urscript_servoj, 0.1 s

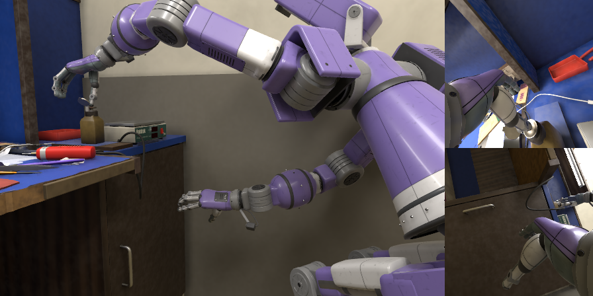R joints 75 -9 -89 68 -53 -33 53, 490 306 132, 76 27 -59, 7 87 49, 96, tips 15 -12 123, 21 104 125, 4 107 125, -13 107 122. L joints 5 125 24 66 73 -62 68, 610 634 501, 8 26 -96, -46 -85 -26, 73, tips 15 -2 125, 21 -91 125, 4 -91 125, -12 -91 122. Torso joints 175. Camera -426 656 492, 89 -43 -15, -44 -90 0
servoj([1.3124, -0.1529, -1.5583, 1.1856, -0.9309, -0.5756, 0.9270]) # right
rq_move(0) # right
set_thumb([0.015, -0.012, 0.123]) # right
set_index([0.021, 0.104, 0.125]) # right
set_middle([0.004, 0.107, 0.125]) # right
set_ring([-0.013, 0.107, 0.122]) # right
servoj([0.0810, 2.1732, 0.4138, 1.1561, 1.2760, -1.0806, 1.1895]) # left
rq_move(60) # left
set_thumb([0.015, -0.002, 0.125]) # left
set_index([0.021, -0.091, 0.125]) # left
set_middle([0.004, -0.091, 0.125]) # left
set_ring([-0.012, -0.091, 0.122]) # left
set_torso([0.175])

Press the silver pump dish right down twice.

servoj([1.3125, -0.1538, -1.5582, 1.1836, -0.9315, -0.5748, 0.9279]) # right
set_index([0.020, 0.107, 0.124]) # right
set_middle([0.004, 0.106, 0.125]) # right
set_ring([-0.012, 0.107, 0.121]) # right
servoj([0.0701, 2.1667, 0.4097, 1.1672, 1.2642, -1.0706, 1.2105]) # left
rq_move(61) # left
set_index([0.021, -0.090, 0.125]) # left
